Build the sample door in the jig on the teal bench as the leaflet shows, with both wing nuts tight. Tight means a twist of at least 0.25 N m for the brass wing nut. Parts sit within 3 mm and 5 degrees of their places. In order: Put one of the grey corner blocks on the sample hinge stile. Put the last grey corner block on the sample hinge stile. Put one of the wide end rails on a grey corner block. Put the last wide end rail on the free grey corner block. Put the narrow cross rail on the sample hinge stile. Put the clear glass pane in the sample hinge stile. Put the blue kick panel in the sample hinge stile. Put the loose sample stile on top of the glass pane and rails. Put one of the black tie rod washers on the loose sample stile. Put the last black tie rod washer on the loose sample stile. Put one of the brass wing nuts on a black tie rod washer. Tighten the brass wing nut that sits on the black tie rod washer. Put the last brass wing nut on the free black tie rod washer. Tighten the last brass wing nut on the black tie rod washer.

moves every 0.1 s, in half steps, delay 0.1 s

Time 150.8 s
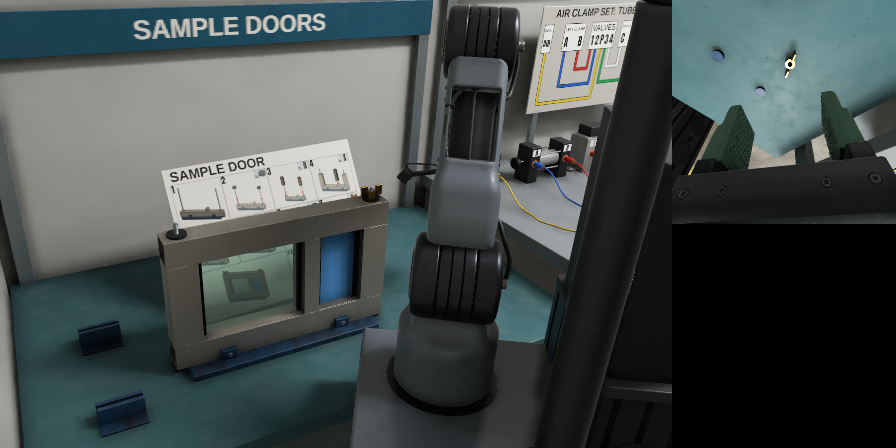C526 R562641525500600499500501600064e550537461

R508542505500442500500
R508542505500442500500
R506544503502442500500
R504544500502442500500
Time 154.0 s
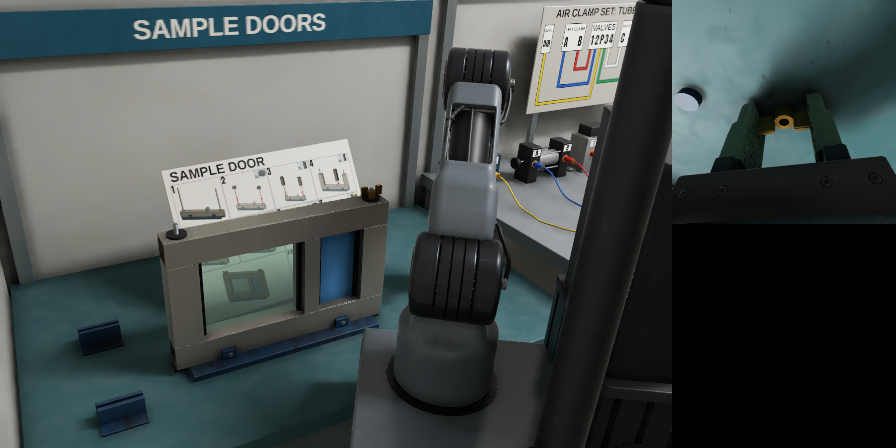C526 R564675527500600499418501557041e555553481

R498460500
R494434499
R488414499
R476398498
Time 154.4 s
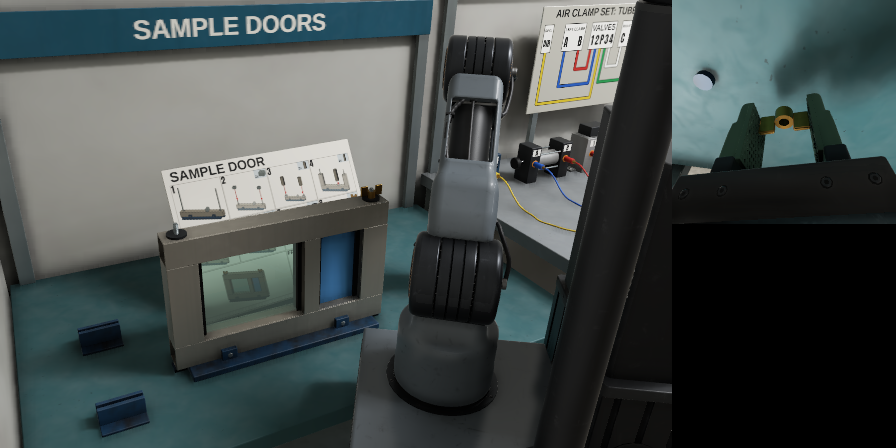C526 R563664527501600499418501557041e554548477

R460390498
R442392496500498502500
R426400495
R408414495
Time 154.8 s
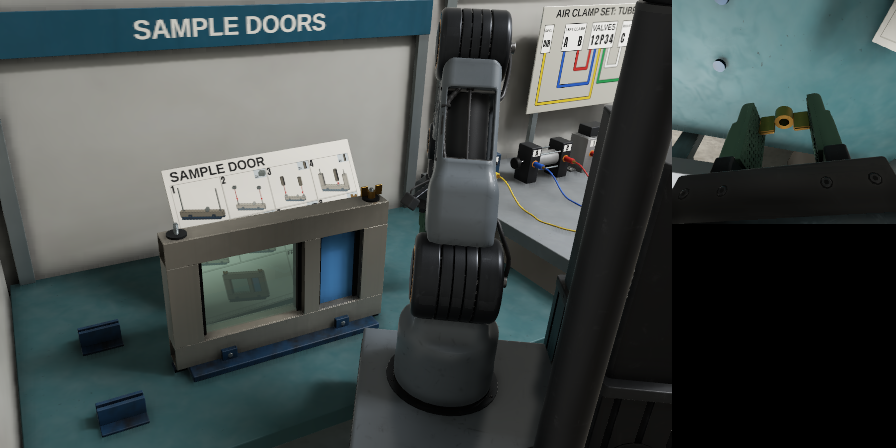C526 R553641526500600500417500556041e548537463

R396428494
R388442493
R384452493498498500500
R381460488
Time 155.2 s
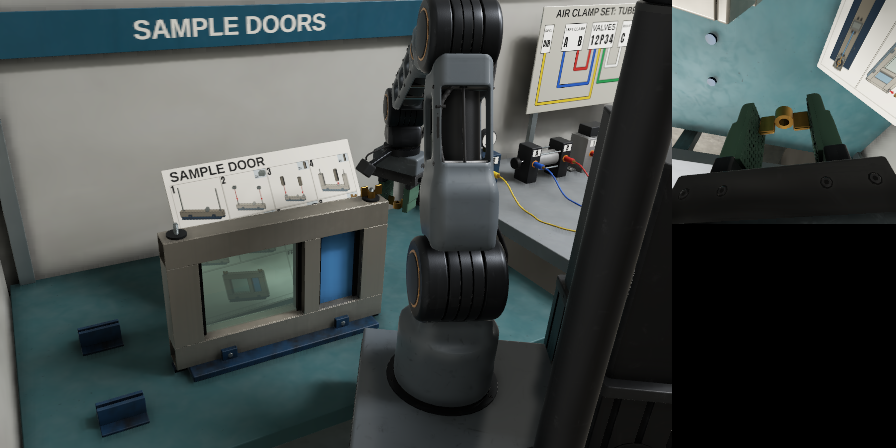C526 R531626525501600500417501556041e541533453

R379464484
R380466476
R383464468500498502500
R386464457
